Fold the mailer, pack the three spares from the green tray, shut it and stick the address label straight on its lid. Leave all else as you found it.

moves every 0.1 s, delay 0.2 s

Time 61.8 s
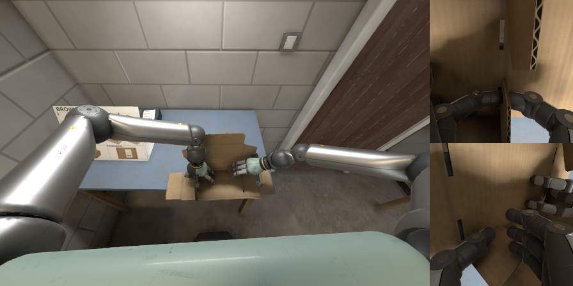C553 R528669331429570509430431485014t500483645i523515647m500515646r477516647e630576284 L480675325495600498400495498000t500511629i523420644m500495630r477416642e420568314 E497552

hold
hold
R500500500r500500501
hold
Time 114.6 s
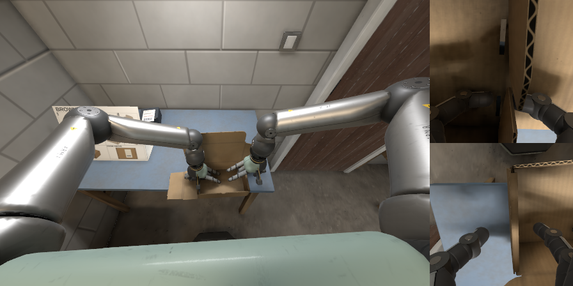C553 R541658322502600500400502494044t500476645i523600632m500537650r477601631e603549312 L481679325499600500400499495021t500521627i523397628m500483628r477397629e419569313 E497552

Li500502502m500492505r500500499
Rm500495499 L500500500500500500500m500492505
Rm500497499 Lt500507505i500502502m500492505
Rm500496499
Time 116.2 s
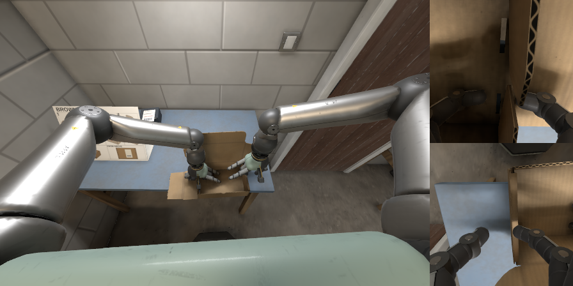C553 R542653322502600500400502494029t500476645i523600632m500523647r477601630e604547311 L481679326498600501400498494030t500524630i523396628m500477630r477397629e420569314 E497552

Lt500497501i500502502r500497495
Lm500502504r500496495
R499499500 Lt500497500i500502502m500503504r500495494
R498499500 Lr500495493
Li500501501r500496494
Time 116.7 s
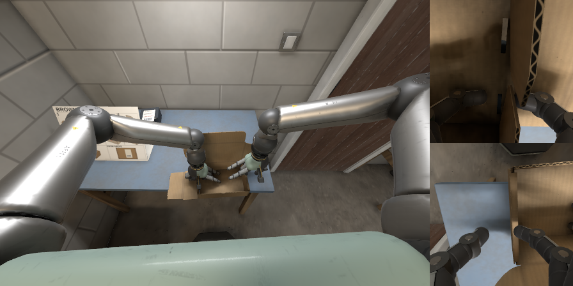C553 R542653322502600500400502494029t500476645i523600632m500523647r477601630e604547311 L481679326498600501400498494026t500522629i523397629m500478630r477396628e420569314 E497552

Li500501501m500502504r500495493
Lr500495493
Ri500502498 Li500501501r500494492
Rt500495502i500499500m500505502r500499501 Lr500499499
Rt500481505i500493505m500520504r500491507 Lm500501505r500501501
Rt500463504i500484510m500535503r500485511 Li500500499
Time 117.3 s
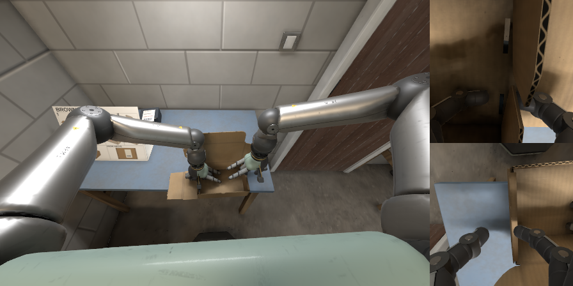C553 R541653322502600500400502494029t500476645i523600632m500523647r477601630e604547311 L482679326498600501400498494024t500521629i523397629m500479630r477394626e420569314 E497552

Rt500456499i500479511m500539499r500480513 Lt500501500r500501501
Rt500465497m500534496r500481510 Li500501500r500501501
Ri500491503m500522496r500485507 Lr500501501
Rt500487496i500497500 Lr500501501
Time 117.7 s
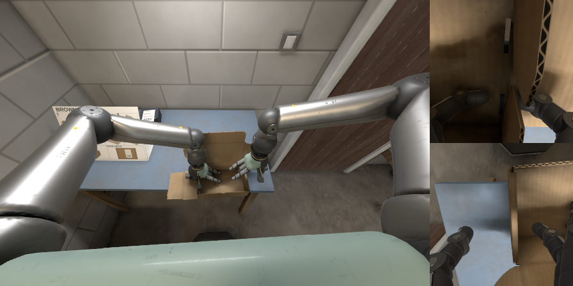C553 R541653322502600500400502494108t500437648i523577646m500563649r477582644e604547311 L482679326499600501400499494023t500521629i523398629m500480630r477396628e420569314 E497552

Rm500504499 Lm500499505r500502501
Rt500497498i500499500m500500499r500498500
R501499500500500501500t500502499i500496500m500495500r500495500 Lt500501501m500498506r500502501
R503499500500500503500t500507500i500492500m500492500r500492500 Li500499498r500503502
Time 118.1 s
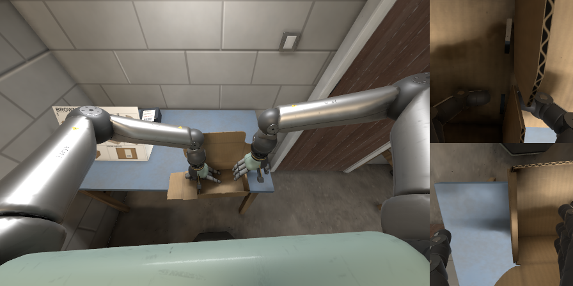C553 R541653322502600500400502494126t500426645i523573646m500574647r477574647e604547311 L482679326499600501400499494023t500522629i523398630m500481630r477398629e420569314 E497552

R504499500500500505500t500509500i500490500m500490500r500490500 Lm500497506r500504503
R504498501500500505500t500511500i500489500m500490500r500490500
R503498501500500504500t500509500i500490500m500490500r500490500 Li500498497
R503498501499500504500t500507500i500489500m500489500r500489500 Li500498497m500496505r500498497
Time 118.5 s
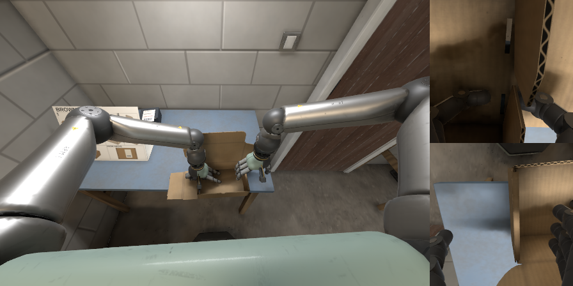C553 R543653323496600500400496494110t500435645i523563647m500563647r477563647e609547307 L482679326499600501400499494023t500522629i523399630m500481630r477399630e419569314 E497552

R503499500499500505500t500506500i500489500m500489500r500489500 Li500497496m500495505r500498497
R504499500500500505500t500506500i500489500m500489500r500489500 Li500497495r500498496
R504499500500500504500t500507499i500489500m500489500r500489500 Li500496494m500495505r500498497
R504498501500500504500t500508499i500488500m500489500r500489500 Li500495494m500495506r500503500
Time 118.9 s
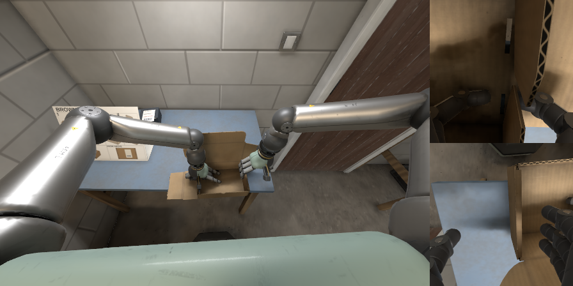C553 R545652323490599499401490494092t500441646i523552647m500552647r477552647e616548303 L482679326499600501400499494024t500522629i523398630m500481630r477398630e420569314 E497552

R504498501500500504500t500508499i500488500m500489500r500489500 Li500494493m500495506r500502500
R504499501500500505500t500509500i500488500m500488500r500489500 Lt500502501i500494492m500495506r500499497
R503499500500500505500t500510500i500488500m500488500r500488500 Li500493492m500494506r500496494
R504499500499500504500t500510500i500488500m500488500r500488500 Li500495494r500493493
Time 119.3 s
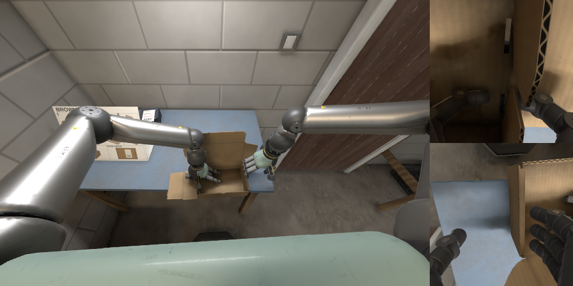C553 R547652324482598499402482494069t500450645i523537647m500538647r477538647e621549298 L482679326499600501400499494024t500522629i523396628m500480630r477399629e420569314 E497552

R503498501499500504500t500510500i500488500m500488500r500488500 Li500499499
R503499501500500504500t500510500i500488500m500488500r500488500 Li500501501m500493506
R504499501500500504500t500511500i500488500m500488500r500488500
R504499500500500504500t500512500i500489500m500488500r500488500 Li500501501m500493507
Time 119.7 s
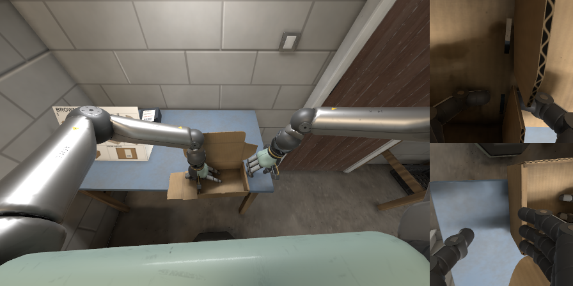C553 R549651324476597499403476494045t500461645i523523647m500524647r477524647e625550293 L482679326499600501400499494025t500522629i523396628m500480630r477398629e420569314 E497552

R504498500500500505500t500512500i500494500m500494500r500493500 Li500501501r500494494
R504499501500500505500t500512499i500495499m500495499r500495499
R503499501500500504500t500513499 Lt500502501i500501501
R503499501499500504500t500513500i500498500 Li500502501
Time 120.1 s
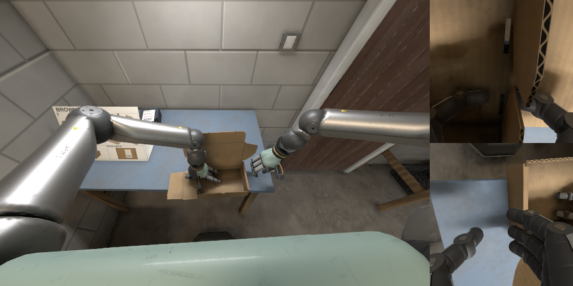C553 R551651325469595499405469494023t500473645i523514647m500514647r477514647e629552288 L482679326499600501400499494025t500522629i523396628m500480630r477398629e420569314 E497552

R504498501499500504500t500505498i500496499m500496499r500496499 Lr500495495
R504498501500500505500t500499500i500500501m500500501r500499500 Lm500492508
R503498501500500505500t500501500m500500501 Li500503502
R504499500500500504500t500503501i500501500m500501500 Li500504503r500495496
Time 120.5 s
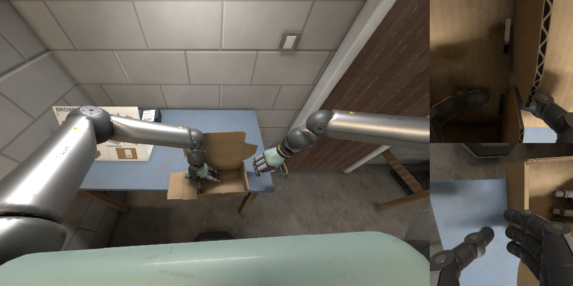C553 R552650325464593498407464494011t500483644i523511646m500511646r477512646e632552284 L482679326499600501400499494025t500522629i523397629m500480630r477398628e420569314 E497552

R504499501500500504500 Li500504502
R503499500500500504500m500499499 Lr500500501
R503499500500500504500t500511495i500494498m500494498r500494498 Li500503502m500491508r500504504
R504498500500500505500t500501500i500501500m500501500r500501500 Li500503502
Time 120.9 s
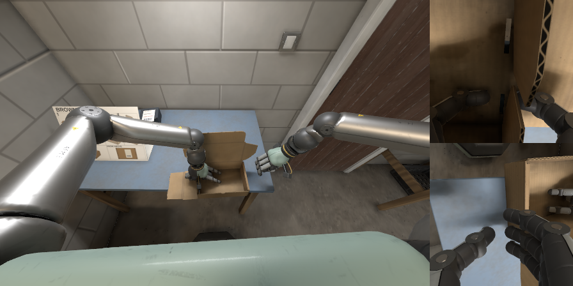C553 R554650325457590498410457494009t500485645i523511646m500512646r477511646e634553280 L482679326499600501400499494025t500523629i523398630m500480630r477393625e420569314 E497552

R504498501500500505500t500500501m500501501 Li500503501m500490508
R504499501499500504500t500497502i500503501m500503501r500503501 Li500503501
R504499501499500504500 Li500503501r500501501
R503498502500500505500 Lt500500501i500502500
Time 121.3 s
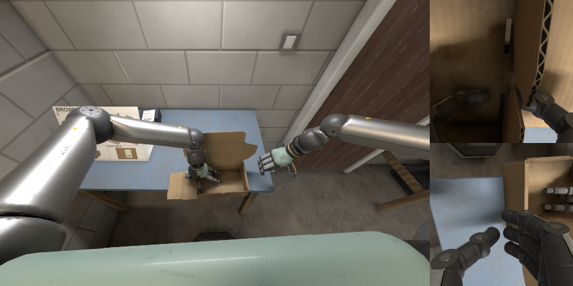C553 R556650326451587497413451494006t500487644i523511646m500511646r477511646e636554276 L482679326499600501400499494025t500523629i523398630m500480630r477396628e419569314 E497552

R506499510500500509500 Li500501499m500489508r500502502
R510499521499500513500 Li500500498
R508498534499500515500e494503515 Li500499497
R502496545499500516500e486503527 Lt500501500i500498496m500489508
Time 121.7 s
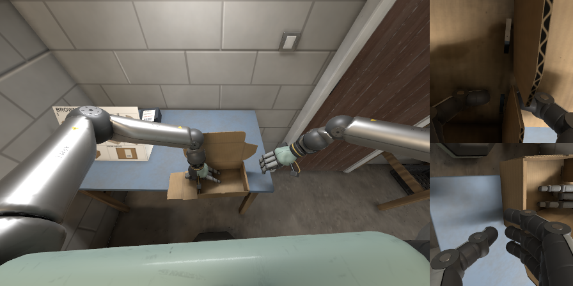C553 R559649330440580496420440495007t500487645i523512647m500512647r477512646e637556275 L482679326499600501400499494025t500522629i523398630m500480630r477397628e420569314 E497552

R498494548499500515500 Li500497495
R497494548500500515500 Li500497494
R486495537500500512500 Li500496493
R472496525500500508500 Li500495492m500489508
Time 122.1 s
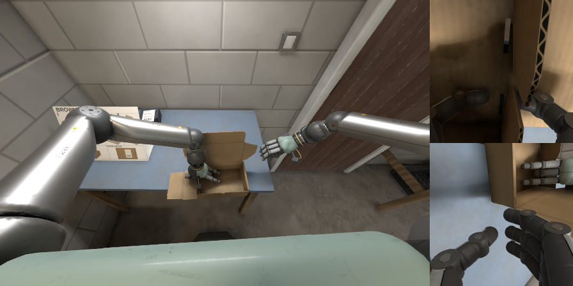C553 R560647348425566495434425496007t500487645i523512647m500512647r477512646e630558286 L481679326499600501400499494026t500523629i523397629m500479630r477396628e420569314 E497552

R475498512500500504500 Li500493490r500502501
R488499503 Li500494491
Lt500500501i500499498
Lt500499500i500503503r500502502
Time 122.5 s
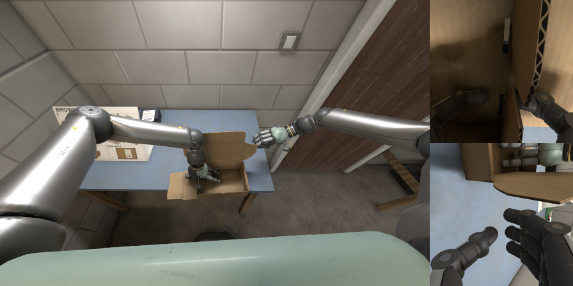C553 R551646357418557494443418496007t500487645i523512647m500512647r477512646e625562292 L481679326498600501400498494027t500523629i523394626m500479630r477397628e420569314 E497552

R499499500 Lr500503502
R487499499 Li500503503m500490509r500503502
R473499497 Lr500503502
R478499488 Lr500499500
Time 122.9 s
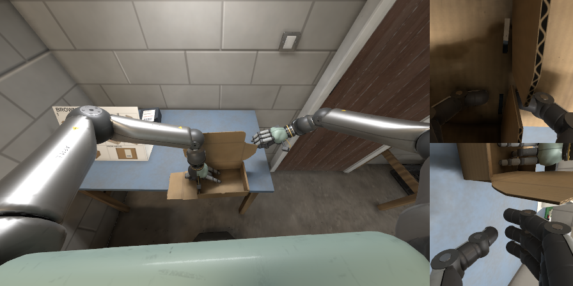C553 R551646357418557495443418496007t500487645i523512647m500512647r477512646e625562293 L481679326498600501400498494026t500522629i523396628m500479630r477397628e420569314 E497552

R494499480 Li500502501m500489509
R504499476502501500500 Lr500500501
R502499477504500501500 Li500502502m500489509r500503502
R496499477505500501500 Li500504503r500501500
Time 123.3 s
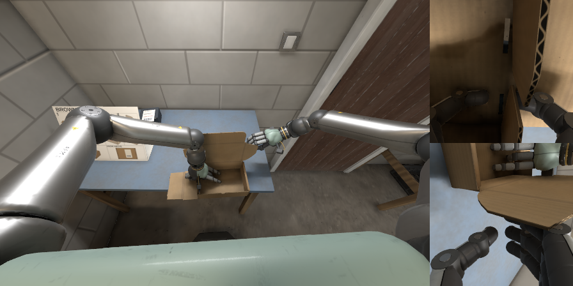C553 R545646350418558496443418496007t500487645i523512647m500512647r477512646e629563288 L482679326498600501400499494025t500522629i523398629m500479630r477396628e420569314 E497552

R492499475505500500500e511496485 Lr500501500
R488500470504499500500e510497483 Li500501500m500488509r500502502
R483500465504499500500e510500482 Li500500499r500502502
R480501465504500500500i500502501 Lm500487509
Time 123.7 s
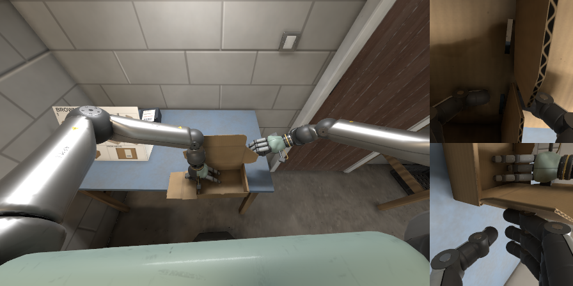C553 R543645340418557500443418490007t500487645i523510646m500512647r477512646e634561280 L481679326499600500400499495024t500522629i523398629m500480630r477397628e419569314 E497552

R478500470505500501500i500504502 Li500499498r500502502
R476500482504499501500 Li500497498
R472500493504499500500i500501500r500508503 Lm500486509r500503503
R472500504503499500500r500513506 Lr500502502
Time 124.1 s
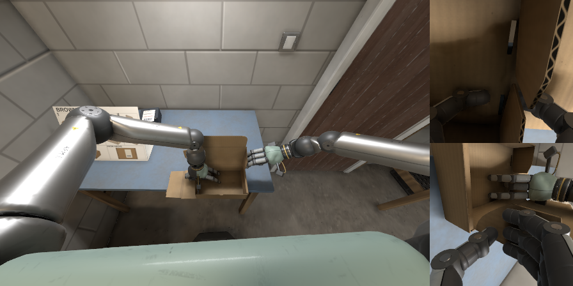C553 R535645329418557504444419485006t500487645i523512647m500511646r477502642e636563275 L481679326498600501400498495024t500522629i523398629m500481630r477397629e419569314 E497552

R478500512r500513505 Li500502502m500485509
R485500517r500511504 Li500503503
R489500519r500508503
R493500516
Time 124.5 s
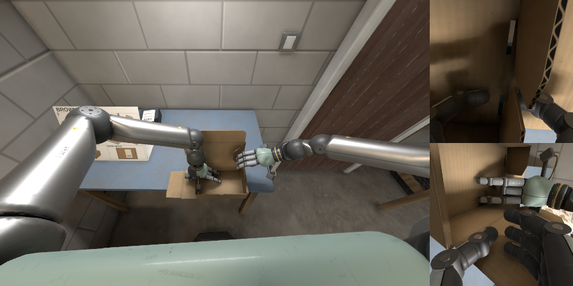C553 R527646333418556505444419482007t500487645i523512647m500512646r477513647e633565281 L481679326498600501400498494025t500522629i523396628m500480630r477397628e420569314 E497552

R496500510
R498500506r500501500
R498500503r500499500 Li500502502m500485510r500503503
R499500503
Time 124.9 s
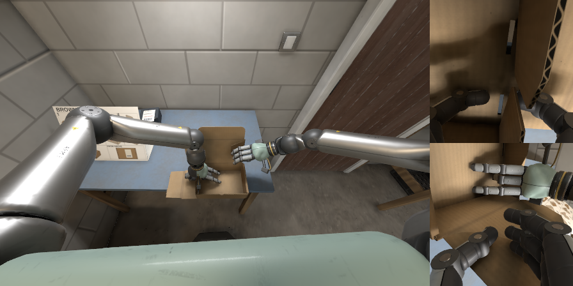C553 R525646337417556505444419482007t500487645i523512647m500512646r477517648e631565285 L481679326498600501400498494025t500522629i523396628m500480630r477397629e420569314 E497552

Rr500498500
R499500503r500497499 Li500501500r500501501
Li500500499
Rr500496499 Li500501500
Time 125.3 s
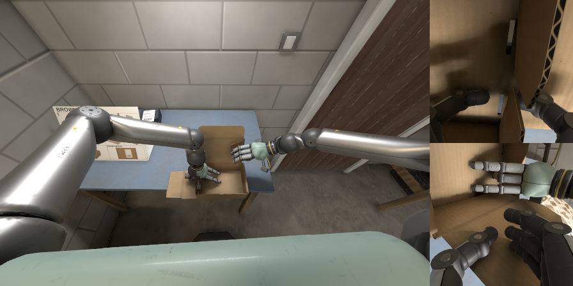C553 R525646338417556504444419482007t500487645i523512647m500512646r477516648e630565285 L481679326498600501400498494025t500522629i523397628m500480630r477397629e420569314 E497552

R500500503r500496499 Li500503502
Rr500495499 Li500502502
Rr500495498
Rr500494498 Li500499500
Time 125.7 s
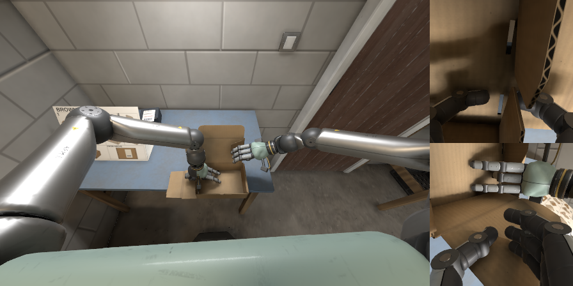C553 R525646338417556504444419482007t500487645i523512647m500512646r477515648e630565286 L481679326498600501400498494025t500522629i523397628m500480630r477397629e420569314 E497552

Lm500484509
Rr500494498 Li500501502
Rr500493497
R502500493 Li500501501
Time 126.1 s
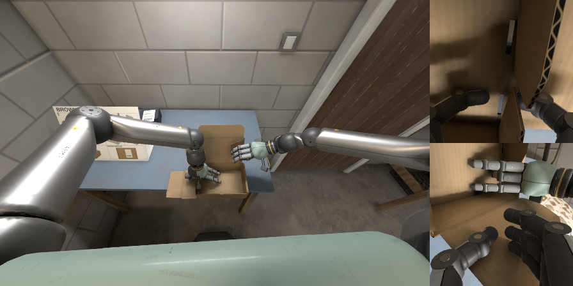C553 R525646338417556504444419482007t500487645i523512647m500512646r477514648e630565286 L481679326498600501400498494025t500522629i523396628m500479630r477397629e420569314 E497552

R505500482r500493497e508494489 Li500502501
R514500476r500494498e512493482
R522499477498500500500e514495476 Li500502502r500501500
R528499491496500500500r500498500 Li500502502
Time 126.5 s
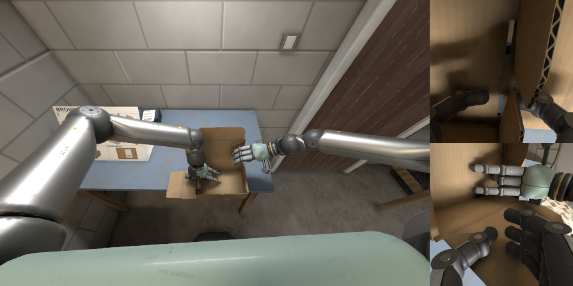C553 R528645332418556505444419482007t500487645i523512647m500512646r477509645e634563281 L481679326498600501400498494025t500522629i523397628m500479630r477397629e420569314 E497552

R530500510495500499500r500501500 Lr500501501
R527500527494499499500r500503501 Lr500501500
R520500535494499500500r500504501 Lr500501500
R511500527r500504501 Lr500502501
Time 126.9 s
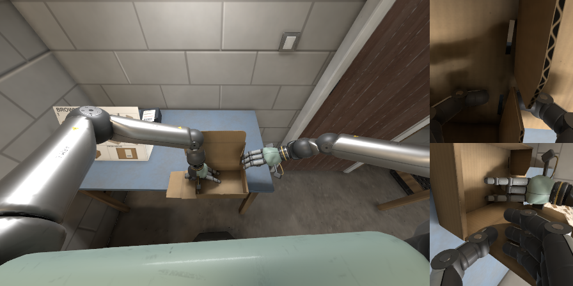C553 R539646333418557502443419487007t500487645i523512647m500512646r477508645e635562278 L481679326498600501400498494025t500522629i523397629m500479630r477397629e419569314 E497552

R504500511r500503501 Lr500501500
Li500502502r500501500
Lr500501500
Lr500500499
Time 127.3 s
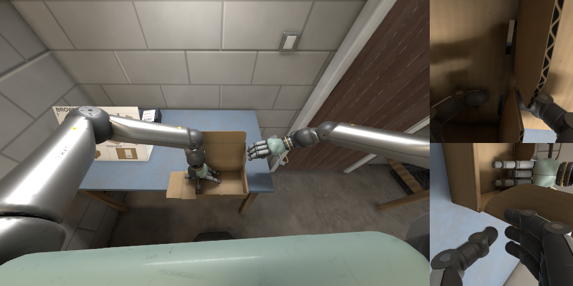C553 R544645341418557499444418490007t500487645i523512647m500512646r477512646e633563281 L481679326499600501400499494025t500522629i523397629m500479630r477398630e419569314 E497552

R498500498500501499500t500498500i500501500m500502500r500502500 L497509498t500502500m500483509r500499498
R498503485501501496500t500495500i500505500m500505500r500505500 L497503498t500505500m500479508r500498497
R498506469503502493500t500494500i500506500m500506500r500506500 L497493497t500508500m500475508r500498496
R498507456504504490500 L498480493m500475506r500496495
